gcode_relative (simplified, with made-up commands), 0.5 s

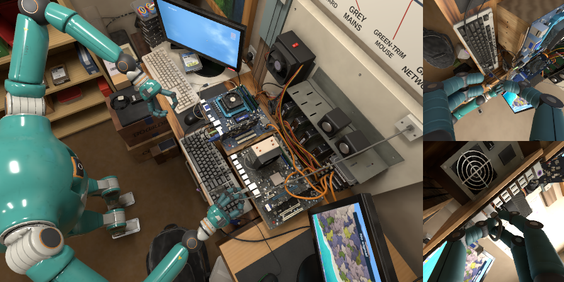R 702 -288 955, 93 35 11, -35 75 56, 0, tips 0 -4 141, 12 16 147, -12 -9 140. L 553 107 1002, 43 -64 -63, 81 -4 59, 30, tips 0 24 130, 12 -23 131, -12 -23 131. Base. Camera 530 -395 1776, 16 38 -91, 94 -34 2

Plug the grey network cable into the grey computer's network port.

T1 G91 G1 X10.1 Y-1.1 Z0.3 A-2.0 B2.2 C1.8 S0.0
